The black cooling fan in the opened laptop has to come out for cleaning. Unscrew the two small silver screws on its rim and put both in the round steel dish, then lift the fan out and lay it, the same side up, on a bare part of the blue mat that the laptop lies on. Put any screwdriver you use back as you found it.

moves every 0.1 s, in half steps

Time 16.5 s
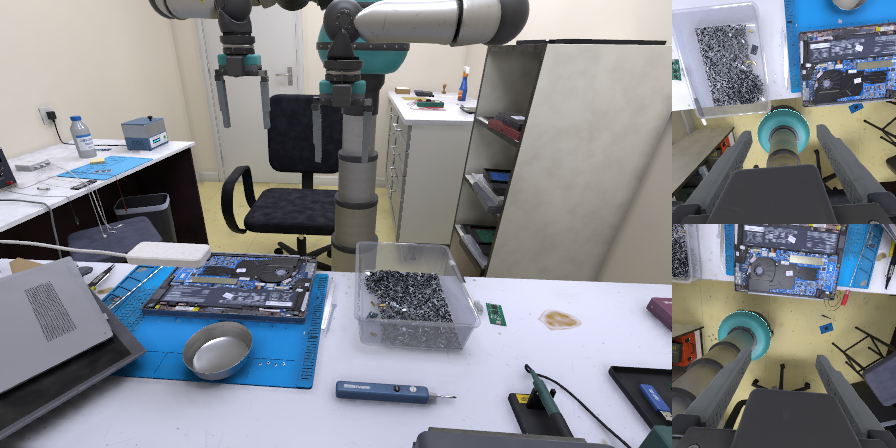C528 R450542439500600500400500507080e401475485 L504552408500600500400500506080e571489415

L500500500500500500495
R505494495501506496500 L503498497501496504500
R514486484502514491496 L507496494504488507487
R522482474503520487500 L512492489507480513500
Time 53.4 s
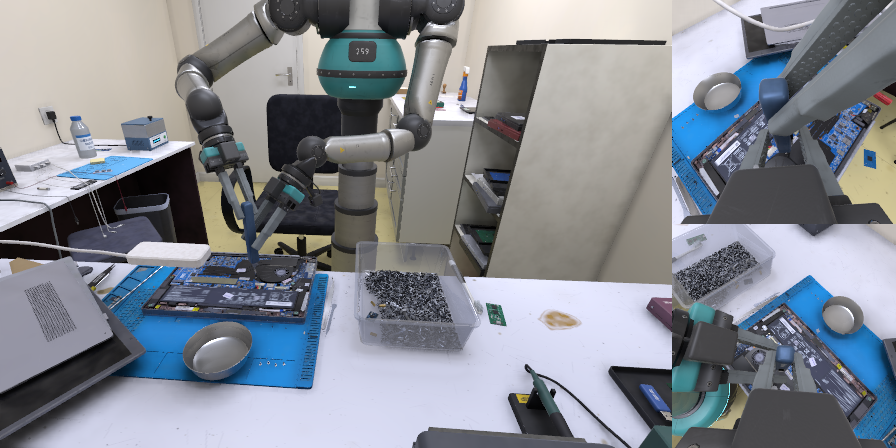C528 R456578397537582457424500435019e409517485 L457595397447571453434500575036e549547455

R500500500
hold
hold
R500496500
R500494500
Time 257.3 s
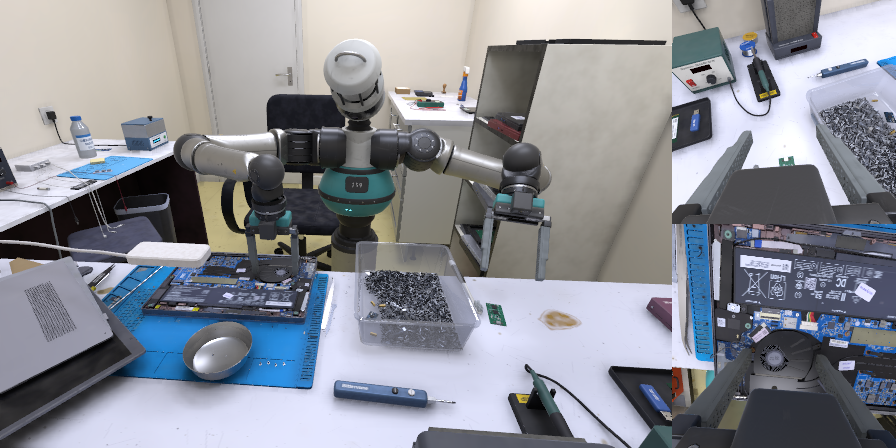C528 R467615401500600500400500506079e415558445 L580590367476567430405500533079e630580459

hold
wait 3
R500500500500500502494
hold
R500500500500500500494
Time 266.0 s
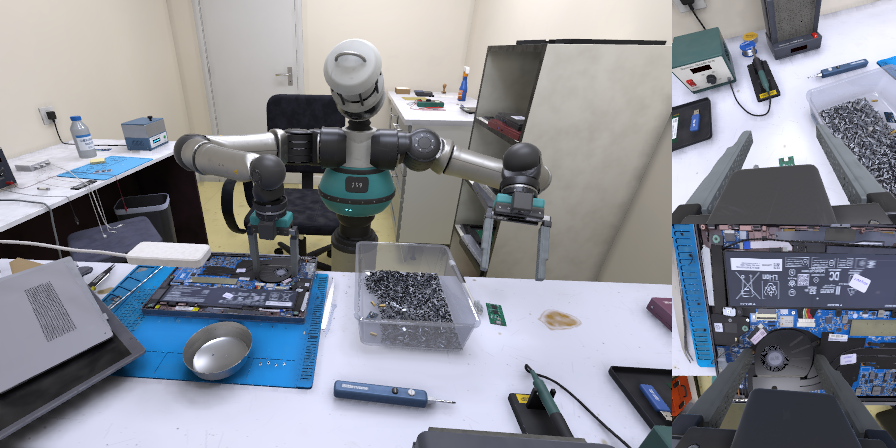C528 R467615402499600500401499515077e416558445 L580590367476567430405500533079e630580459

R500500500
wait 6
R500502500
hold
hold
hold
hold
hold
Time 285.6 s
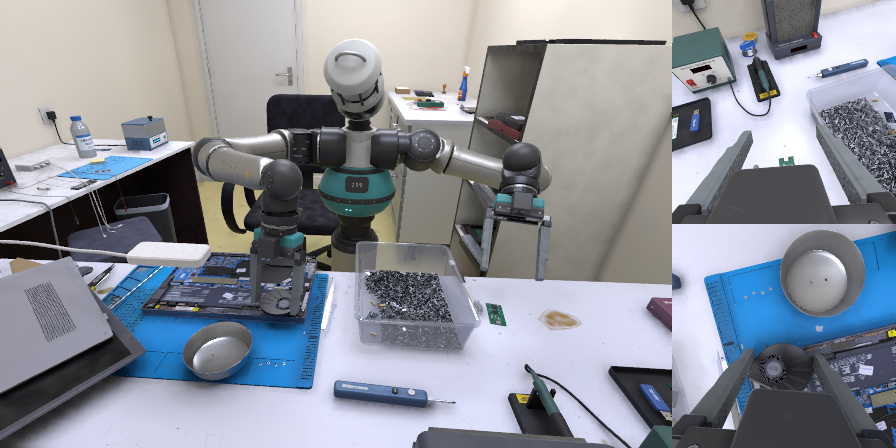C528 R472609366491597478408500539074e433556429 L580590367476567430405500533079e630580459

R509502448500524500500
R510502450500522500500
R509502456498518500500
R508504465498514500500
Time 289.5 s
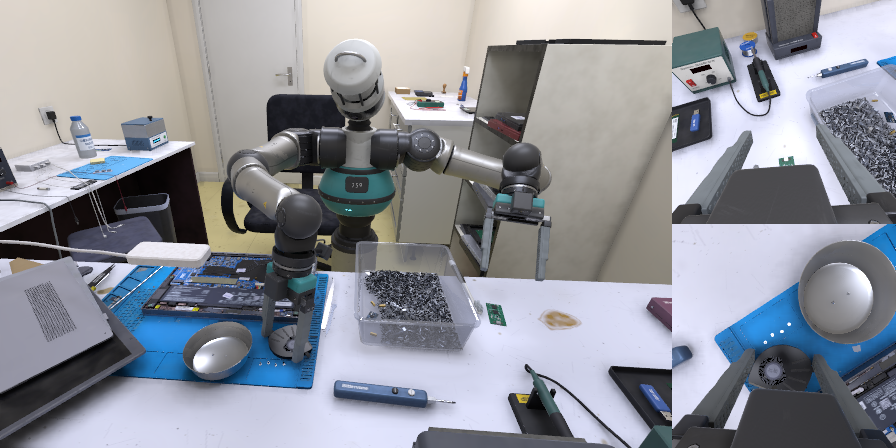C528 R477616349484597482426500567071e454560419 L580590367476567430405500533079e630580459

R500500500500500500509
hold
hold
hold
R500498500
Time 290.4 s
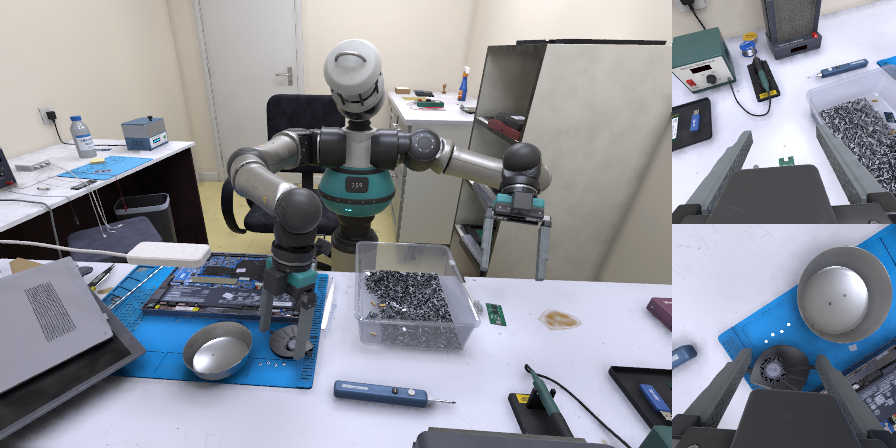C528 R477613349484597482426500567080e454559419 L580590367476567430405500533079e630580459

R503474512
R504466517
R505466519
R504472516
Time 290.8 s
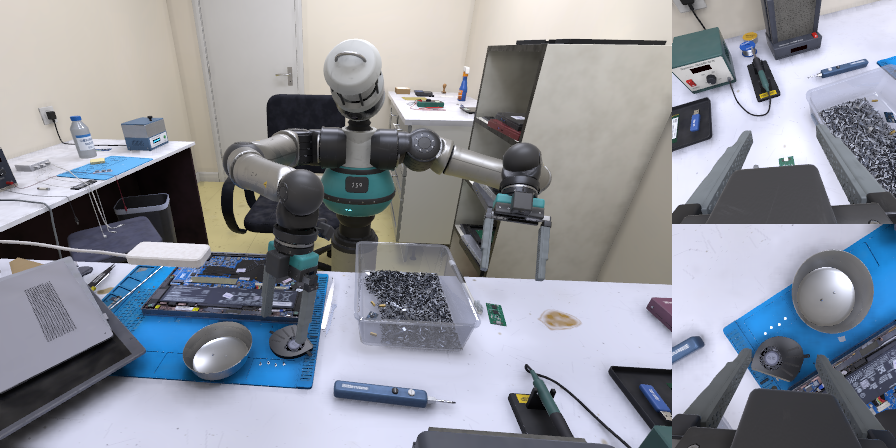C528 R478607353484597482426500567080e452556420 L580590367475567430406500533079e630580459

R502486508
R500496502
hold
hold
R498492517500496500500
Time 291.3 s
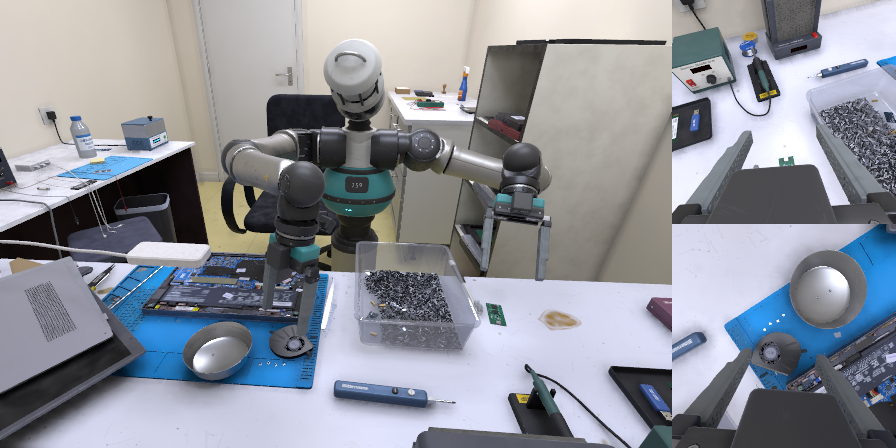C528 R478605354484597482426500567080e451555421 L580590367476567430405500533079e630580459

R497482536499492502500
R493472553497488503500
R492470564497486503500e440480532
R489466571497486503500e441478536
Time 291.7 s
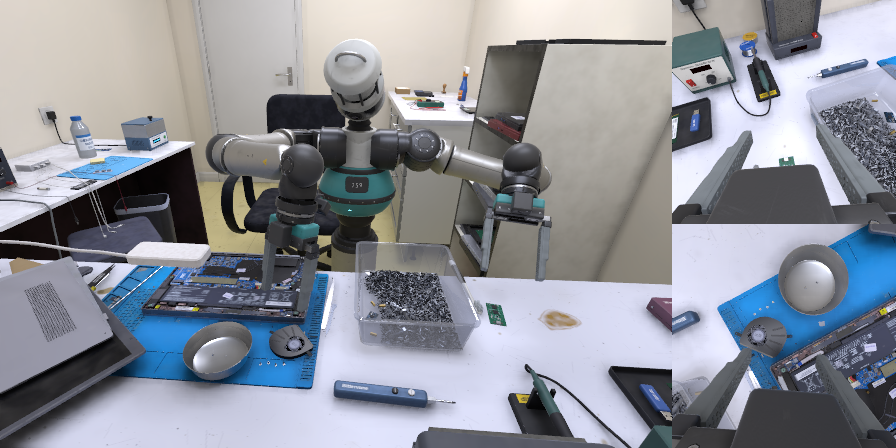C528 R477600364484596478421500561080e441552426 L580590367475567430406500533079e630580459

R490464573499484502500e445482537
R491466570499484502500e453484535
R492470566499486502500
R495476553500490502500
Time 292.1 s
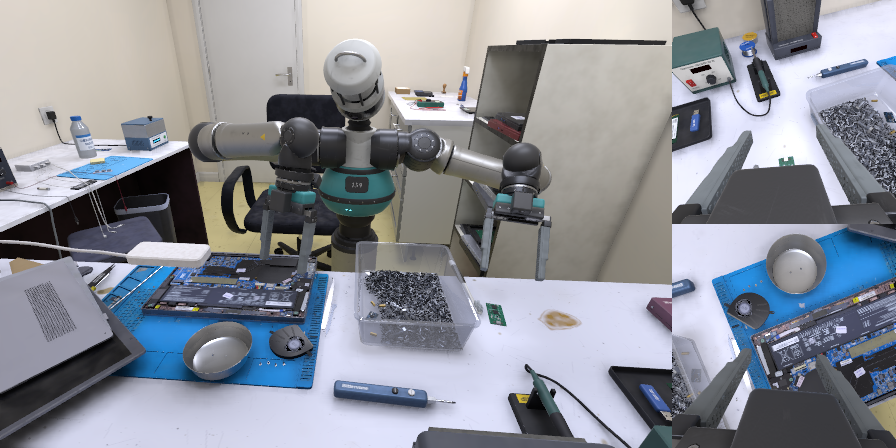C528 R475593378484595474415500552080e430549433 L580590367475567430406500533079e630580459

R495480538500492500500
R497490521500496500500
hold
hold
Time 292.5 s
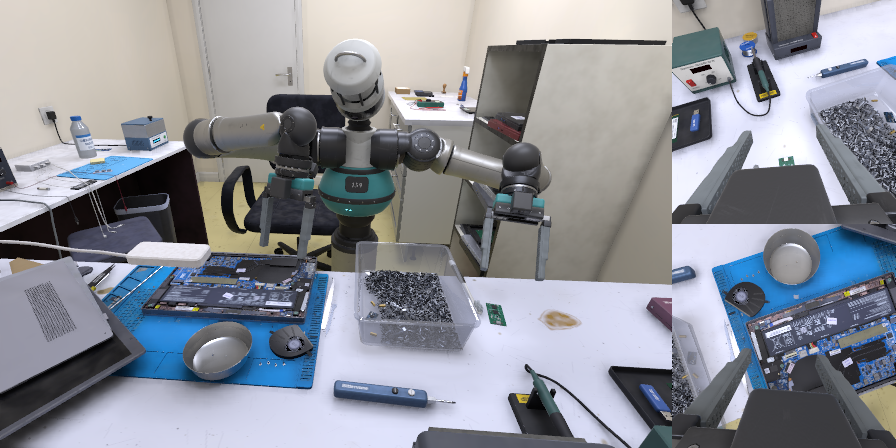C528 R474590385485595473412500548080e427548436 L580590367475567430406500533079e630580459

hold
hold
hold
hold
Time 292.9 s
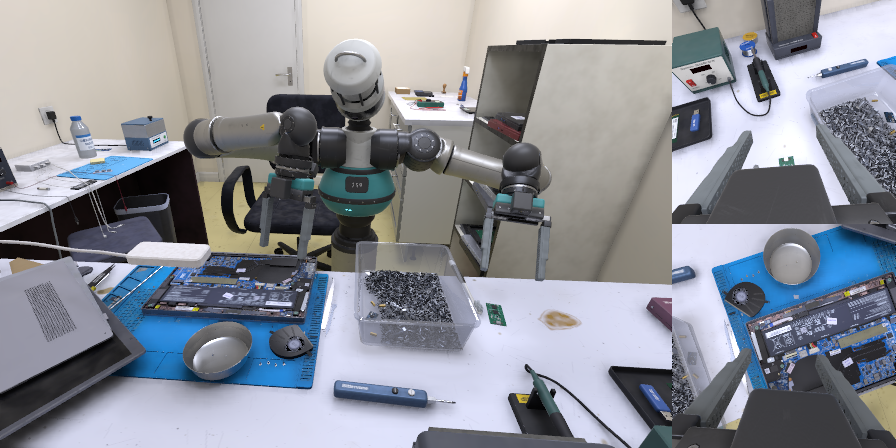C528 R474590385485595473412500548080e427548436 L580590367476567430405500533079e630580459

hold
hold
hold
hold
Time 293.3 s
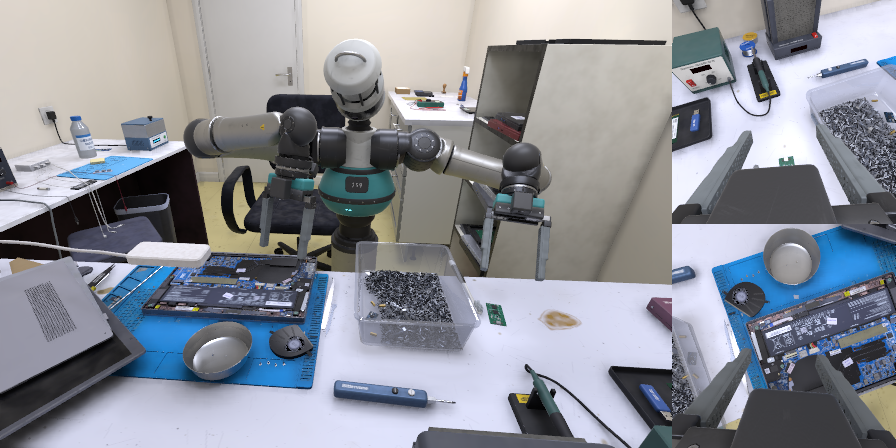C528 R474590385485595473412500548080e427548435 L580590367476567430405500533079e630580459

done
